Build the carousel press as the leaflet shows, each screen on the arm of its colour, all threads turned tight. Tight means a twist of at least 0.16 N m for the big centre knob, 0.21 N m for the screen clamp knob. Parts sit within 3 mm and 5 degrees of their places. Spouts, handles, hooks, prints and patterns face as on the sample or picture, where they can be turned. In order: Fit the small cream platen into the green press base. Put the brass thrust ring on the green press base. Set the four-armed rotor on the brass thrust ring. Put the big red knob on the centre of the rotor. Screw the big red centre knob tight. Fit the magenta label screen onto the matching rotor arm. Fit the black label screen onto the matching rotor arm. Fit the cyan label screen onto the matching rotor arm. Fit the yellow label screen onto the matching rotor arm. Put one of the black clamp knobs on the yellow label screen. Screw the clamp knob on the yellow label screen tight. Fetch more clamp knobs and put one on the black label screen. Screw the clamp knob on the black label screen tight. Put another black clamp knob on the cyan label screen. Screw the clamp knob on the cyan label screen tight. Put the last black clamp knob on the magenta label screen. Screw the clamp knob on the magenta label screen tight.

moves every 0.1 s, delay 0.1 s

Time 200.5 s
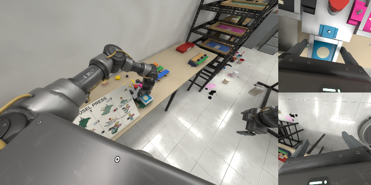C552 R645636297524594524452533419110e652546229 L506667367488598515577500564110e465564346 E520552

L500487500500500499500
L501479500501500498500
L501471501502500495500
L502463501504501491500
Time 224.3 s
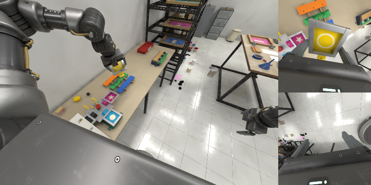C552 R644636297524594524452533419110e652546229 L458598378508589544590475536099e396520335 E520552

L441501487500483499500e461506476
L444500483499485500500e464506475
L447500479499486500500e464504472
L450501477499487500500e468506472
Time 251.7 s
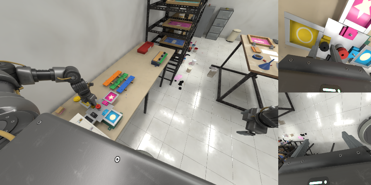C552 R645636297524594524452533419110e652546230 L406661343500600500598500480038e362562314 E520552

L500500500500444500500
L500500500500444500500
L500500500500444500500e500497501
L500500500500444500500
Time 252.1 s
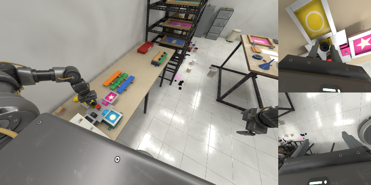C552 R645636297524594524452533419110e652546229 L406661343500600500588500547038e362563314 E520552

L500499500500445500500
L500500499500444500500
L500500500500444500500
L500500500500443500500
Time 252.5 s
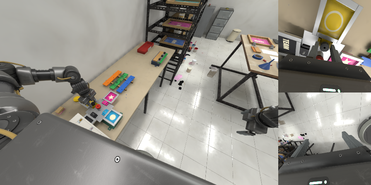C552 R645636297524594524452533419110e652546229 L406661343500600500529500596038e362563314 E520552

L500500500500444500500
L500500499500443500500
L500499500500444500500
L500500500500444500500e499497500
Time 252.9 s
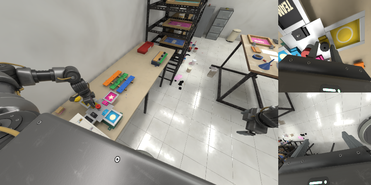C552 R645636297524594524452533419110e652546229 L406661343500600500451500587038e362564313 E520552

L500500500500443500500
L500500500500444500500
L500500500500444500500
L500500500500446500500
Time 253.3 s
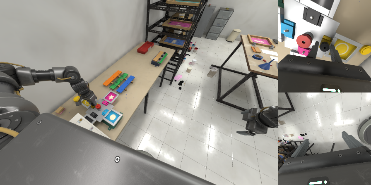C552 R645636297524594524452533419110e652546229 L406661343500600500404500527038e362563313 E520552

L500500500500453500500
L500500500500464500462
L500500500500480500500
hold
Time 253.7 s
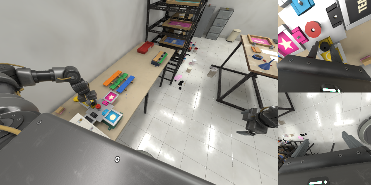C552 R645636297524594524452533419110e652546229 L406661343500600500409500459034e362564313 E520552

hold
L500499500500502500500
L500499500500512500500
L500500500500525500500
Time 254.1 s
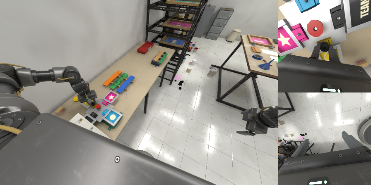C552 R645636297524594524452533419110e652546229 L406661343500600500409500459027e362564313 E520552

L500500500500540500500
L500500500500550500500e500496501
L500500500500556500500
L500500500500556500500
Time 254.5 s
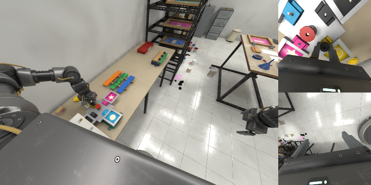C552 R645636297524594524452533419110e652546230 L406662344500600500401500516027e362564313 E520552

L500500499500556500500
L500500499500556500500
L500500499500556500500
L500500499500556500500
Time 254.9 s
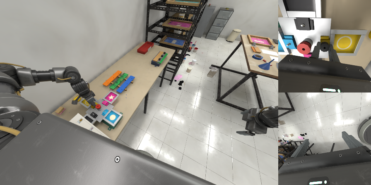C552 R645637297524594524452533419110e652546229 L406662343500600500434500575027e362564313 E520552

L500500499500556500500e501496502
L500500499500557500500
L500500499500556500500
L500500499500556500500
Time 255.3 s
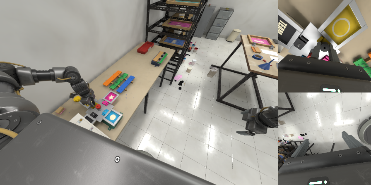C552 R645636297524594524452533419110e652546229 L406662343500600500517500599027e362563314 E520552

L500500499500556500500
L500500499500556500500
L500500499500557500500
L500500499500556500500
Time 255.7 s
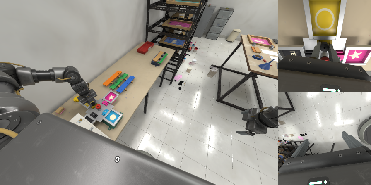C552 R645636297524594524452533419110e652546229 L406662343500600500582500557027e362563313 E520552

L500500499500557500500e501496502
L500500499500557500500
L500500500500556500500
L500500500500557500500
